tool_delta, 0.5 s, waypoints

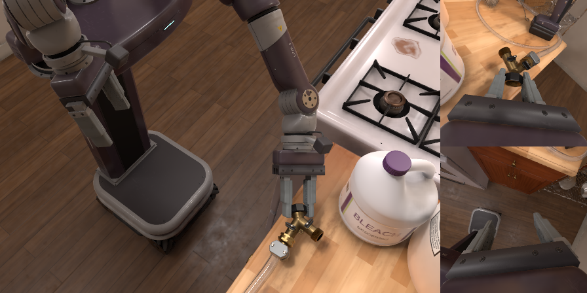R -189 528 412, 27 95 -18, -16 -14 -98, 82. L 158 715 327, -1 55 -84, -99 -13 -7, 35. Camera 777, 0 83 56, 100 0 0

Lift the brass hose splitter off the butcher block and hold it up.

R534531528470492381490 L527561444488509449465
